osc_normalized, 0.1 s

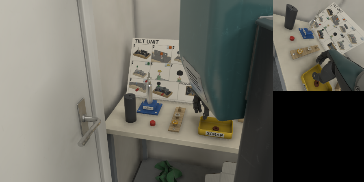R 468 -100 77, 3 1 -100, 99 13 3, 36, tips 15 21 125, 23 72 126, 6 73 126, -10 40 66, -22 40 59. Base. Camera -420 280 666, 88 -12 -46, -16 -99 -4

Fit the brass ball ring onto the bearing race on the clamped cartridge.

[0.045, 0.129, -0.014, 0.004, 0.003, -0.039, 0.24, 0.000, 0.000, 0.000, 0.000, 0.000, 0.000, 0.000, 0.000, 0.000, 0.000, 0.000, 0.000, 0.000, 0.000, 0.000, 0.000, 0.000, 0.000]
